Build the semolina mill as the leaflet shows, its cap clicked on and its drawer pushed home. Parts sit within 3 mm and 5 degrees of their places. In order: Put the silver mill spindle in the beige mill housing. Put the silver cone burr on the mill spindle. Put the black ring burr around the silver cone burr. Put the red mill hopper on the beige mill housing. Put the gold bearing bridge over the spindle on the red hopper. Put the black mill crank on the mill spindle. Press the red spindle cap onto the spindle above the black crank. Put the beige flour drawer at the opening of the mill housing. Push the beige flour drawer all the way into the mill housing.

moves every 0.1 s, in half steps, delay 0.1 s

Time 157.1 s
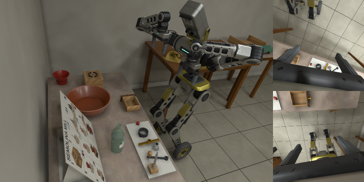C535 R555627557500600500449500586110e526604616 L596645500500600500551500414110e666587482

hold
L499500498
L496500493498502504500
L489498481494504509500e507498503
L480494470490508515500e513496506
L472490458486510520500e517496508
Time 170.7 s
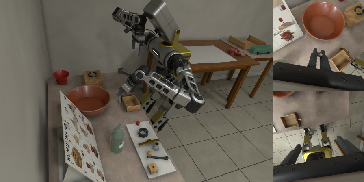C535 R520637565500600500462500593110e481594624 L497663473451584523542500591010e588639437

L444498593
L446498592
L446498592
L444500593e403500540
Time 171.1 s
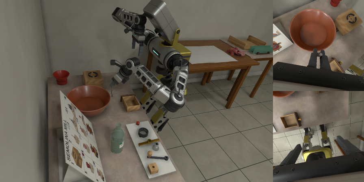C535 R520637565500600500462500593110e481594624 L485662493451584523542500591010e566643441

L444500593
L446500592
L446500592
L444500593
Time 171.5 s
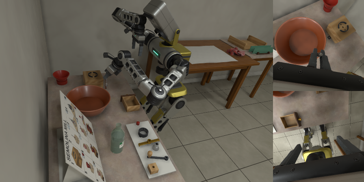C535 R520637565500600500462500593110e481595624 L472663513451584523542500591010e545643451

L444502593
L446502592
L446504592
L443504591
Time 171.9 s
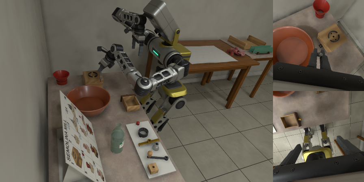C535 R520637565500600500462500593110e481595624 L460663533451584523542500591010e528641467

L445508590
L449510585
L454512575
L462514561
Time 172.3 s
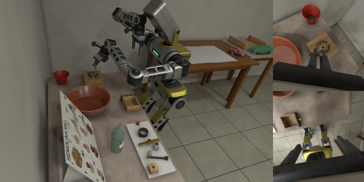C535 R520637565500600500462500593110e481595624 L448665553451584523542500591010e518639486

L473516540
L485516521
L494512509
hold
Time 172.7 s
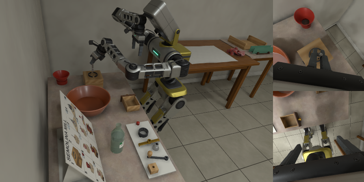C535 R520637565500600500462500593110e481595624 L442668563451584523542500591010e515638497

hold
hold
L501498497
L504494495500498500500
L506494494
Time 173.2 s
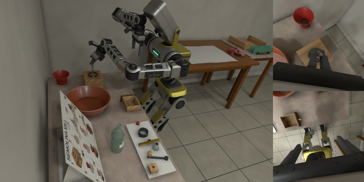C535 R520637565500600500462500593110e481595624 L442669563451584523542500591010e515639497

L504500495
L502508499
L501510502
L500510500
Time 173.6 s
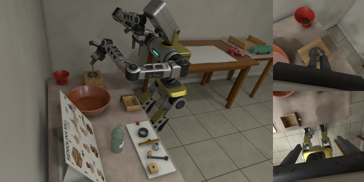C535 R520637565500600500462500593110e481595624 L443669562450584522541500591010e515639496

L500510500
L500512500
L500512500
L500510500
